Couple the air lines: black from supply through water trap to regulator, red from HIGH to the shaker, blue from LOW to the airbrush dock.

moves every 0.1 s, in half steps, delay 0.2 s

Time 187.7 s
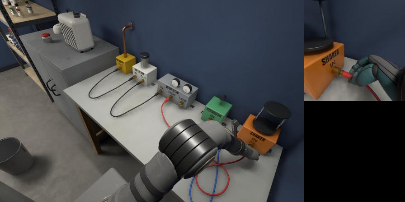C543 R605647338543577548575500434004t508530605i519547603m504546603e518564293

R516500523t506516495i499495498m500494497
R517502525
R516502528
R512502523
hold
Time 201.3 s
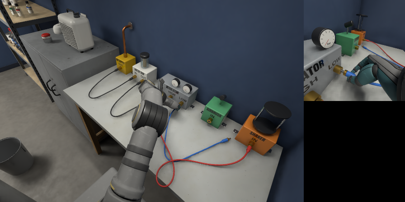C543 R535648401537581544576500435002t513530605i514551606m506538553e500581324

Rt504525489i503473487
R503502505t505527487i504471485
R504502507
R507502510t506528486
R508500512i506471485
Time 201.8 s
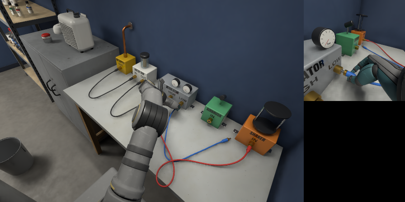C543 R535648402537581544576500435001t513530605i513551606m506538553e500581324

R509500509
hold
hold
R504500503t503521491i504477490
R502500499t501507498i501492498
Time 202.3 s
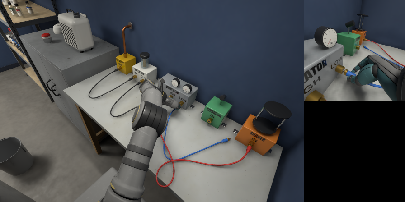C543 R536648403537581544576500435001t514531605i513551606m506538553e500582325

R496498488508500494500t500499500i500501500
R492498479513502489500t500499500i499501500
R489498479513502489500t500498500i499501500
R492498484t500498500i500501500
Rt500494499i500504499m500500501
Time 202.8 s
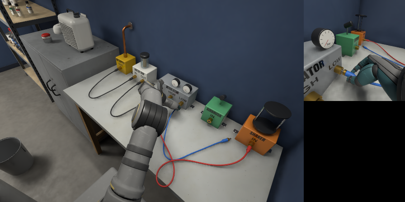C543 R535648401540578547576500435004t513529605i513554606m506538553e499580324

Rt500492500i500507499m500500502
Rt500494500i500504499m500499506
Rm500500505
Rt499497500i505501500m499496507
Rm499499510
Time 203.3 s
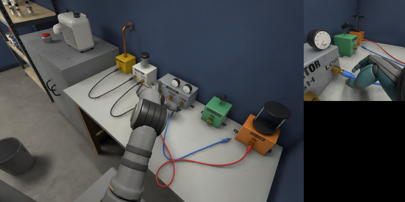C543 R534648400542576549576500434014t513521605i513559605m506537556e499579323

Rm499505514
Rm499506515
Rm499509514
Rm500511514
Rm500512512
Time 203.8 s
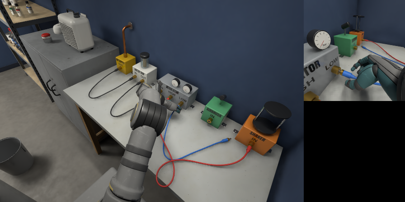C543 R534648400542576549575500434018t512519605i517560605m504539574e499579323

Rm500509510
Rm500506508
Rm500505507
Rm500504507
Rm500505507
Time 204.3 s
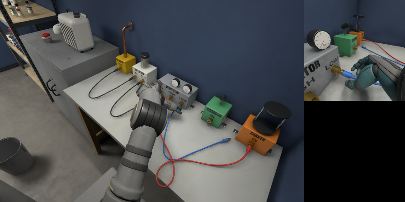C543 R534648400542576549575500434025t512519605i517560605m504553591e499579323

Rm500505506
Rm499505506
Rm500502502
R502500499500502500500m500502502
R501502497497502499500m500502502
